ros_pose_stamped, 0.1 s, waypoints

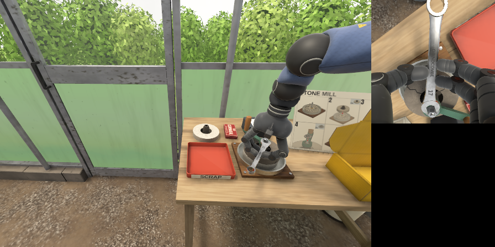R 594 -219 925, 2 5 -100, 52 85 5, 10, tips 0 -18 159, 15 14 160, -15 14 161. Base. Head 7 32. Camera 144 5 1332, 84 10 -54, 12 -99 0
pose: {position: {x: 0.5943, y: -0.2193, z: 0.9251}, orientation: {x: 0.271, y: 0.962, z: 0.025, w: 0.006}}
gripper: {position: 0.0098}
thumb: {thumb_x: 0.0000, thumb_y: -0.0182, thumb_z: 0.1594}
index: {index_x: 0.0152, index_y: 0.0140, index_z: 0.1604}
middle: {middle_x: -0.0152, middle_y: 0.0141, middle_z: 0.1605}
base: {forward: 0.0000, left: 0.0000, turn_left: 0.000}
head: {pan: 0.120, tilt: 0.566}

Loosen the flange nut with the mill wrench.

pose: {position: {x: 0.5918, y: -0.2327, z: 0.9258}, orientation: {x: 0.220, y: 0.975, z: 0.028, w: 0.008}}
gripper: {position: 0.0000}
thumb: {thumb_x: 0.0000, thumb_y: -0.0052, thumb_z: 0.1514}
index: {index_x: 0.0152, index_y: 0.0046, index_z: 0.1549}
middle: {middle_x: -0.0152, middle_y: 0.0046, middle_z: 0.1554}
base: {forward: -0.0004, left: 0.0008, turn_left: 0.000}
